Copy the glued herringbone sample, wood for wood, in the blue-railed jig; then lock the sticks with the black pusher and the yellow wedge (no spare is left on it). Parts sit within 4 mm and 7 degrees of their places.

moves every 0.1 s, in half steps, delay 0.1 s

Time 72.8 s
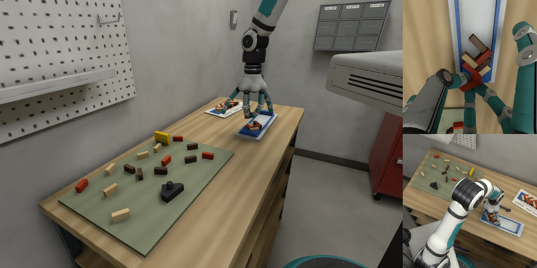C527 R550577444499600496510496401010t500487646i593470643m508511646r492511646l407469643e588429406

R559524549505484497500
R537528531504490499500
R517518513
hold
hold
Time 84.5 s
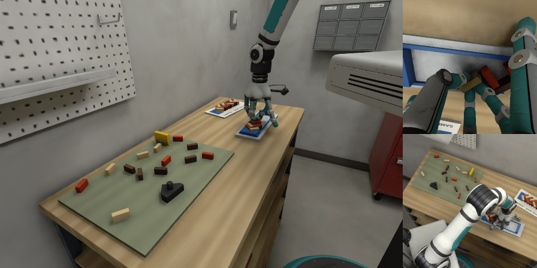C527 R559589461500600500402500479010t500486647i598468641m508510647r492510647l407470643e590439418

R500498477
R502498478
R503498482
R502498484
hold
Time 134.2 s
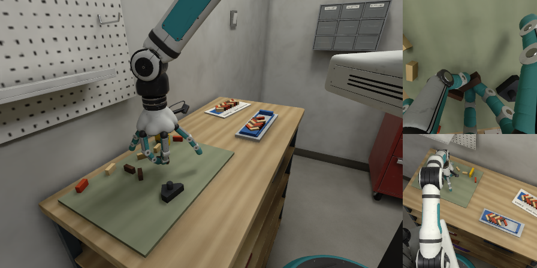C527 R475581380500600500484500401010t500487647i600468639m507511647r493511647l398467638e551453369

R583472583501530498500i495502503l503501502
R591484591501534498500
R591492591500534500500i497501502m498494497l501500500
R591496591500532500500
R591498591501532498500
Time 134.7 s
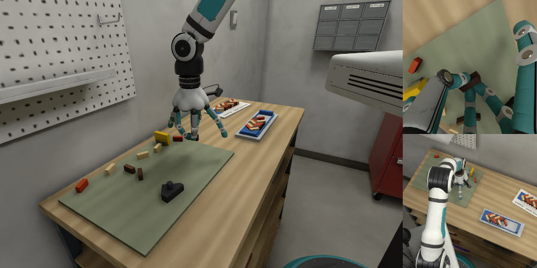C527 R497576403499600500457500410010t500487647i594470643m507510647r493511647l403468642e562439380

R592498589501534498500l503501501
R592498589500534500500
R592498589500532500500
R592498589501532498500
R592498589502532499500
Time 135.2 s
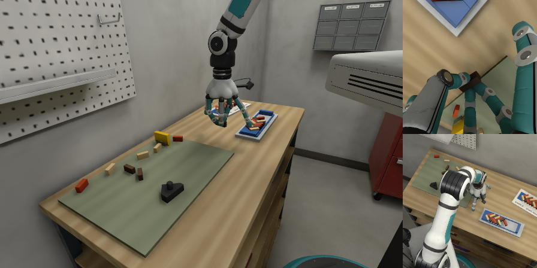C527 R522576428499600499431499427010t500487647i593470643m507510647r493511647l407470643e574433393

R591498591502532499500
R592498589501534498500
R592498589500534500500
R592500589502532501500
R590504589502532499500
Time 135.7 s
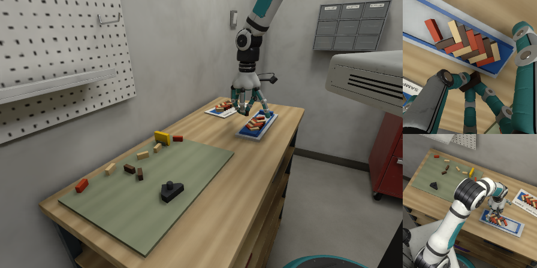C527 R546576453499600499412499452010t500487647i593470643m507510647r493511647l407470643e586431407

R583510583501530498500
R574516572501526498500m499494497r501494497
R554524552502520499500
R535528530502512501500
R517518513502506501500
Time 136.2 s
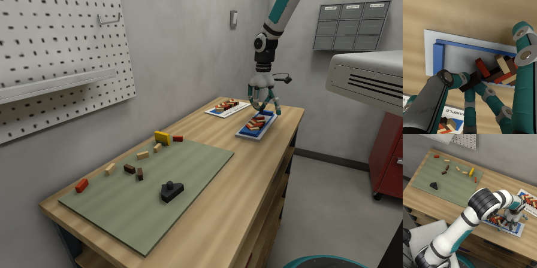C527 R565581472500600500403500474010t500487647i593470643m508510647r493510647l407470643e595436419

hold
hold
hold
hold
hold
R501512498
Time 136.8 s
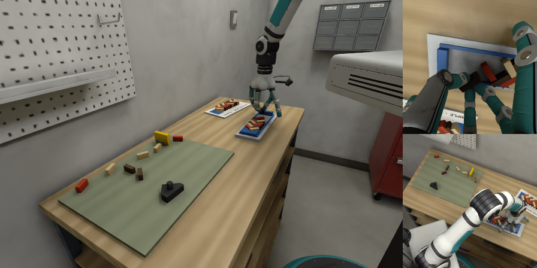C527 R566583473500600500403500476010t500487647i593470643m508510647r493510647l407470643e596437420

R501526498
R500528494
R498520491
R498510483
R498504477
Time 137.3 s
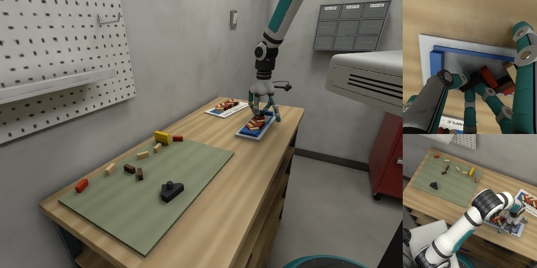C527 R565588472500600500403500476010t500487647i593470643m508510647r493510647l407470643e594441422

R500500477
R502498478
R501498482
R502498486
hold
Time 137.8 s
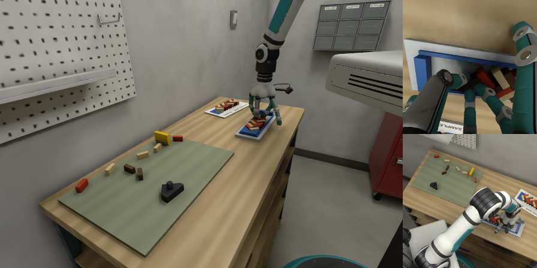C527 R565589466500600500403500476010t500487647i593470643m508510647r493510647l407470643e593439421

R503496497
Rm500494497r500495498
hold
hold
hold
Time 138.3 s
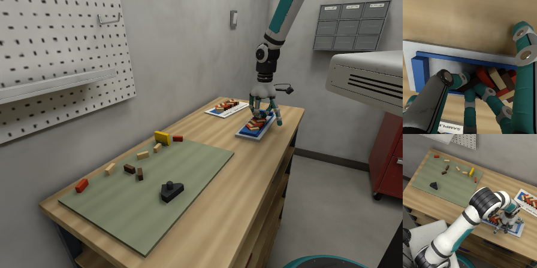C527 R565589465500600500403500476010t500487647i593470643m508510647r493510647l407470643e593439420

hold
R503500497
hold
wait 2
Rt500504498m500497499r500497499
R502500499t500499500m500499500r500499500
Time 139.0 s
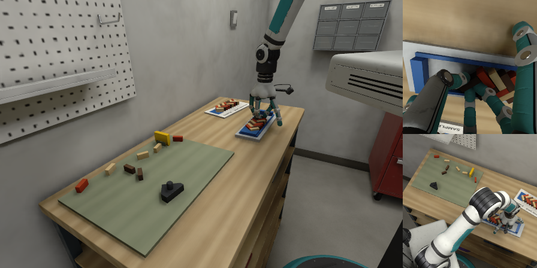C527 R565589465500600500403500476010t500487647i593470643m508510647r493510647l407470643e593439420

Rm500501500r500501500
Rm501501500r499501500
Rt500500499
R502498501t500499500m501501500r499501500
R501496502t500495500i501500499m504504500r497504500l499500499
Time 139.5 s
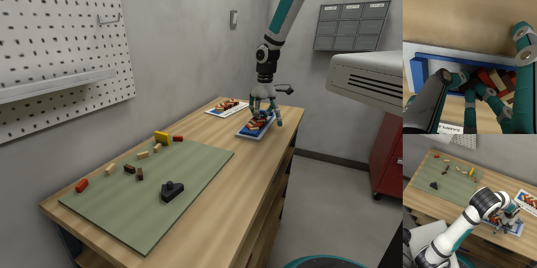C527 R565589465500600500403500476013t500485647i593470643m508512647r492512647l407470643e593439420

R502492507i510497494m503504500l490497494
R502478507t500497500i513496492l488496493
R497464503500502500500i512496491l486495490
R480458482500518500500t500501500i510496492l490497492
R457458459501536498500i508497494l493498494
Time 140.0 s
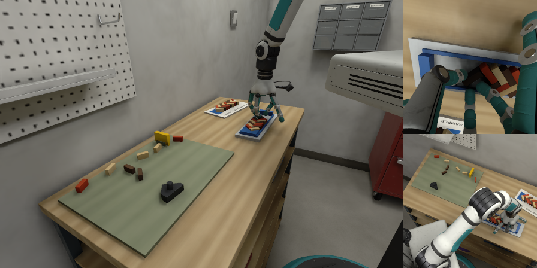C527 R565585467500600500403500476022t500480647i605466636m512515647r489515647l395466636e594437419

R434468437501554498500l496499497
R417480424499568498500
R412490418498574499500i501500499l499500499
R410494418498576499500
R411496416498576499500l499500499
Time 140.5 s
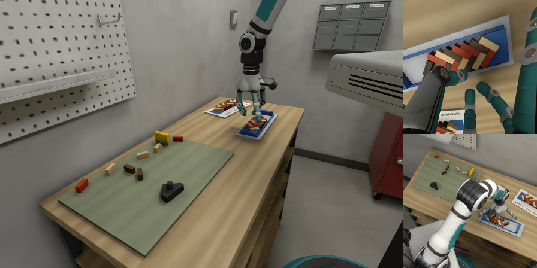C527 R546578450502600500404502528022t500481647i611464631m512516647r489516647l388464630e585432407

R411498416498576499500
R411498416498576499500
R413498416498578499500
R411498416498578501500
R410498418498576501500
